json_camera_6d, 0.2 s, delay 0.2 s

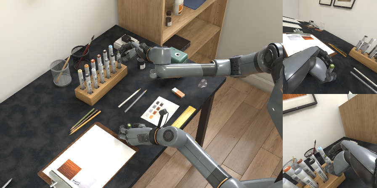R -96 -169 1491, -85 41 33, -10 -74 66, 26, tips 16 25 123, 25 68 124, 6 68 124, -13 40 67. L -48 136 1327, -32 -16 93, 93 -26 27, 35, tips 17 -21 123, 26 -72 125, 6 -72 124, -13 -40 67. Camera 1075, 0 -69 -72
{"right": {"position": [-0.096, -0.169, 1.491], "rotation": [-0.521, -0.530, -0.669, -0.098, -0.742, 0.663], "gripper": 0.026, "thumb": [0.016, 0.025, 0.123], "index": [0.025, 0.068, 0.124], "middle": [0.006, 0.068, 0.124], "ring": [-0.013, 0.040, 0.067]}, "left": {"position": [-0.048, 0.136, 1.327], "rotation": [-0.203, -0.952, -0.230, 0.925, -0.263, 0.272], "gripper": 0.035, "thumb": [0.017, -0.021, 0.123], "index": [0.026, -0.072, 0.125], "middle": [0.006, -0.072, 0.124], "ring": [-0.013, -0.040, 0.067]}}

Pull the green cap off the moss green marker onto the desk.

{"right": {"position": [-0.072, -0.182, 1.480], "rotation": [-0.521, -0.530, -0.669, -0.098, -0.742, 0.663], "gripper": 0.040, "thumb": [0.016, 0.019, 0.123], "index": [0.026, 0.075, 0.124], "middle": [0.006, 0.075, 0.124], "ring": [-0.013, 0.040, 0.067]}, "left": {"position": [-0.042, 0.129, 1.299], "rotation": [-0.205, -0.951, -0.231, 0.926, -0.265, 0.270], "gripper": 0.040, "thumb": [0.017, -0.018, 0.123], "index": [0.026, -0.075, 0.124], "middle": [0.006, -0.075, 0.124], "ring": [-0.013, -0.040, 0.066]}}
